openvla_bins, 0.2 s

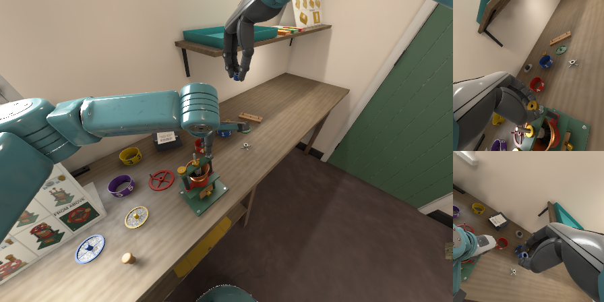R 27 -179 345, 0 71 71, -50 -61 61, 10, tips 16 35 124, 24 60 125, 6 59 125. L -61 -11 477, -2 70 71, 25 69 -68, 19, tips 15 -28 124, 24 -61 125, 6 -62 125. Base. Head 0 45. Camera 522, 0 -71 -71

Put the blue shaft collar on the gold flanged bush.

128 128 128 128 128 128 0 128 128 128 128 128 128 128 128 128 128 131 130 128 128 128 9 128 128 128 128 128 128 128 128 128 128 128 128 128 128
